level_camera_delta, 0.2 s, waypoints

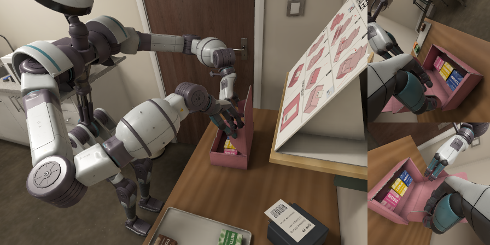R 105 555 682, 46 84 -29, 46 5 89, 10, tips 22 42 152, 30 71 153, 6 74 153. L 155 594 860, 48 85 -19, 46 -6 89, 28, tips 22 -29 154, 29 -79 154, 6 -77 154. Base. Camera 1576, -9 58 81, 99 16 0

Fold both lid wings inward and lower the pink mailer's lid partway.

R498500503505487513490t501505499i500498500m500498500 L500501501501499499494t501498499i500504500m500505500 B500500500
